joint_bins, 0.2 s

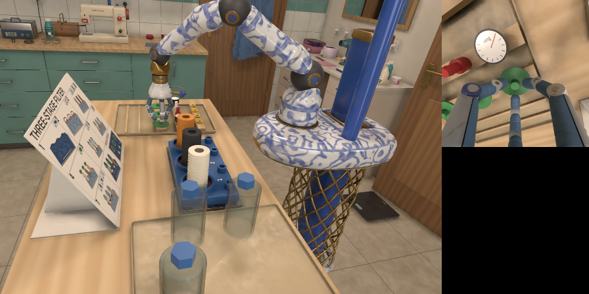R joints 2 51 -33 88 33 51 -78, 542 -212 52, 0 0 -100, 85 53 0, 30, tips 0 -23 146, 19 11 146, -20 11 146. Torso joints 590. Base. Camera 649 897 552, -28 -83 -49, -96 27 9

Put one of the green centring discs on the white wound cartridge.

129 131 130 128 129 126 127 54 128 128 128 128 128 128 128 128 128 128 128 128 128
